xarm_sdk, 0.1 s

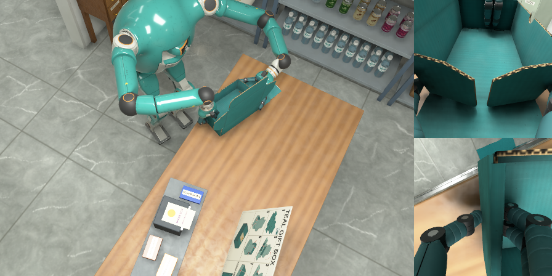R 524 -104 31, -1 11 -99, -1 99 11, 4, tips 0 -7 143, 12 14 144, -12 13 145. L 538 125 34, 3 -93 -36, -100 -3 0, 126, tips 0 89 137, 12 -88 138, -12 -85 140. Base. Camera 1151 -694 1572, -32 31 -89, 63 78 4
right.set_servo_cartesian([524.4, -103.9, 31.4, 173.4, -0.6, -179.5])
right.set_gripper_position(25)
right.move_thumb(0.0, -7.3, 142.7)
right.move_index(11.5, 13.8, 144.3)
right.move_middle(-11.5, 13.4, 144.6)
left.set_servo_cartesian([537.8, 125.0, 33.5, -179.6, -69.0, -88.6])
left.set_gripper_position(850)
left.move_thumb(0.0, 89.0, 136.7)
left.move_index(11.5, -88.1, 138.0)
left.move_middle(-11.5, -85.0, 140.1)
base.move(0.0, 0.0, 0.0)

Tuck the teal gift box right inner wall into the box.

right.set_servo_cartesian([524.2, -102.0, 27.8, 173.3, -0.5, -179.5])
right.set_gripper_position(3)
right.move_thumb(0.0, 8.7, 134.4)
right.move_index(11.5, 3.0, 140.2)
right.move_middle(-11.5, 0.7, 139.4)
left.set_servo_cartesian([536.8, 125.2, 33.5, -179.6, -69.0, -88.9])
left.move_thumb(0.0, 91.0, 134.7)
left.move_index(11.5, -90.1, 136.0)
left.move_middle(-11.5, -87.0, 138.1)
base.move(0.0, -0.1, 0.0)
